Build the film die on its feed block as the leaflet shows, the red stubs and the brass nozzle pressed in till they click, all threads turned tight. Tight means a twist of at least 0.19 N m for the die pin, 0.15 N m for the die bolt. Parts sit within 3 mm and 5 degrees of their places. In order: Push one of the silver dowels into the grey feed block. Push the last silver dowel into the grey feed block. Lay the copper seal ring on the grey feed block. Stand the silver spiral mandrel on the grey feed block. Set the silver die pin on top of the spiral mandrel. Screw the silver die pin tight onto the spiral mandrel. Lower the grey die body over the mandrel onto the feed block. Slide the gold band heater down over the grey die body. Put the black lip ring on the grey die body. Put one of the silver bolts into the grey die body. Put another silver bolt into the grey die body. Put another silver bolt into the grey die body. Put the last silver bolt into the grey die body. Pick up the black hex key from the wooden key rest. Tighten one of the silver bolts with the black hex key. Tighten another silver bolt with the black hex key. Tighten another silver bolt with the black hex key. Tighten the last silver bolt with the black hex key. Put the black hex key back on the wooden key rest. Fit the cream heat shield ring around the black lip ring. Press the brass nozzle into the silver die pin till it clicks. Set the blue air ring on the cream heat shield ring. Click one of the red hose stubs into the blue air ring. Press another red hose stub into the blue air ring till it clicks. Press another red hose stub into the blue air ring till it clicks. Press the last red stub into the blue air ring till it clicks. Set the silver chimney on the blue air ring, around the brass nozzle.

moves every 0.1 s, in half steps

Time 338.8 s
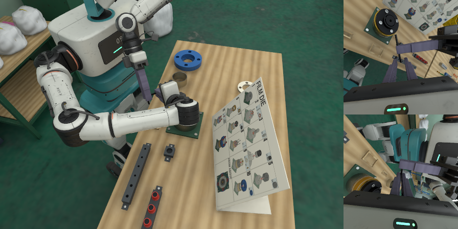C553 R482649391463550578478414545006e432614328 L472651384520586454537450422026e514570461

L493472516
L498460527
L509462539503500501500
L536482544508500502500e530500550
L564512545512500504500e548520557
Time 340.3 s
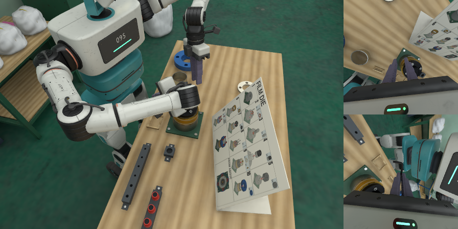C553 R478660393457569559459427555006e435611330 L525664420507598482541481411026e536592504

R486544508477476481500 L588536550515500502500
R488544507477476481500 L587536548516500504500
R488544507479476480500 L587536548515498505500e502520515
R488544507480478479500 L587536548515498505500e502516511
R488542507480478479500 L580532543514500503500e503512501
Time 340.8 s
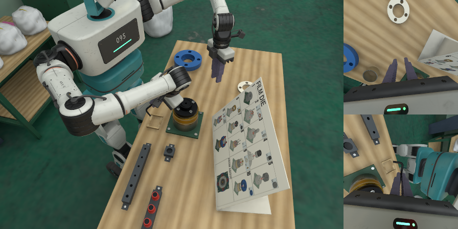C553 R475672395462586534435449556006e437608332 L548674433501600496542496410026e537600510

R490542506482476478500 L566528537511500503500
R491542508484476477500 L545518524507500500500
R492540510484476477500 L521508511
R492540510486476476500
R492540510487476475500 L500498500500500500500
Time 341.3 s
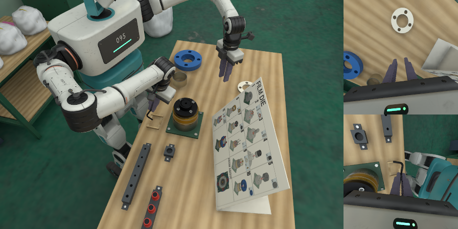C553 R472684397477597512415474545006e439606334 L556678438500600500542500409026e537602510

R493540509487478475500
R493540509489478474500
R494542510491478473500
R494546510493480476500 L499500498
R495550508495486484500
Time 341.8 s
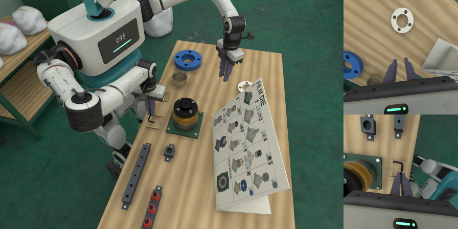C553 R471694400497600501404497529006e440607334 L556677438500600500542500409026e537602510

R498554504
R500544500499498498500
R500522500
hold
hold
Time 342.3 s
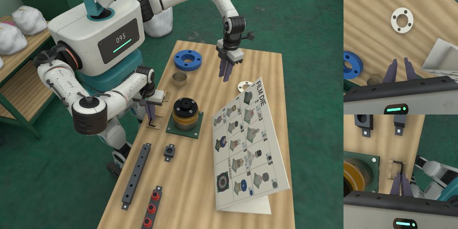C553 R470703400501600500403501526006e442612335 L556677438500600500542500409026e537602510

hold
hold
R503508498
R506516499500500500520
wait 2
R500502500
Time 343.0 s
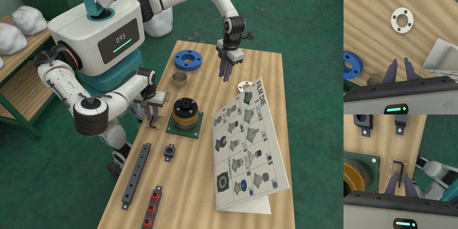C553 R471705400500600500403500526026e442613335 L556677438500600500542500409026e537602510

hold
hold
R500476500 L527510507500504500540
R497452495e488466496 L557520513500508500540
R489446474e465458481 L580530520500510500540
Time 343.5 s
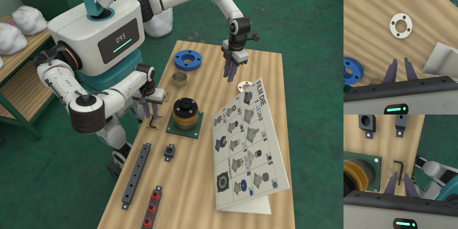C553 R471698399501600500403501526026e441610335 L564680439499600500539500408032e538603509

R478450452 L591536523500512500540
R466458427 L598536523499512498540
R458466411 L599536522499512498540
R454470404 L592542522501512497540
R454470404 L577548519501512497524
